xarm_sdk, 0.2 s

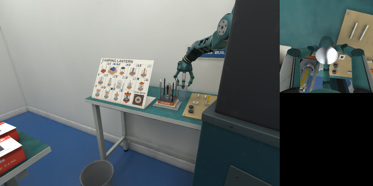R 405 447 94, 1 0 -100, -5 -100 0, 54, tips 0 -35 152, 31 18 152, -30 18 152. Base. Camera -408 41 370, 66 66 -35, 70 -72 -2
arm.set_servo_cartesian([405.0, 446.8, 93.6, -180.0, -0.4, -3.0])
arm.set_gripper_position(310)
arm.move_thumb(0.0, -35.3, 151.8)
arm.move_index(30.6, 17.7, 151.6)
arm.move_middle(-30.4, 17.6, 151.8)
base.move(0.0, 0.0, 0.0)

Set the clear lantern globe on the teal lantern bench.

arm.set_servo_cartesian([404.9, 446.9, 93.9, -180.0, -0.4, -3.0])
arm.set_gripper_position(227)
arm.move_thumb(0.0, -30.8, 150.3)
arm.move_index(24.7, 13.7, 150.1)
arm.move_middle(-24.4, 13.6, 149.8)
